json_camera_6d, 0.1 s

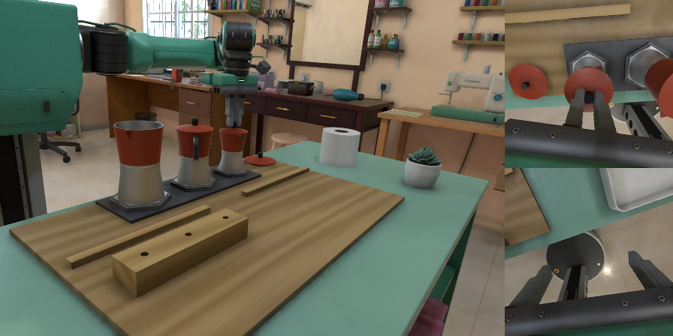R -524 -117 486, -6 95 30, -74 16 -65, 110. L -48 -122 938, -6 95 30, -80 13 -59, 14. Base. Camera 337, 6 -95 -31
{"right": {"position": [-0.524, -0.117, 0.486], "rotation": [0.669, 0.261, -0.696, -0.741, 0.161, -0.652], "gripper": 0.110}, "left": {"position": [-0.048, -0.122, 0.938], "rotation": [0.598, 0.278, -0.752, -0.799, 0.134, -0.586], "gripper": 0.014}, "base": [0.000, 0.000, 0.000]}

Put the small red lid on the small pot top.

{"right": {"position": [-0.524, -0.117, 0.486], "rotation": [0.669, 0.262, -0.696, -0.741, 0.161, -0.652], "gripper": 0.110}, "left": {"position": [-0.048, -0.121, 0.938], "rotation": [0.599, 0.278, -0.751, -0.798, 0.131, -0.588], "gripper": 0.027}, "base": [0.000, 0.000, 0.000]}
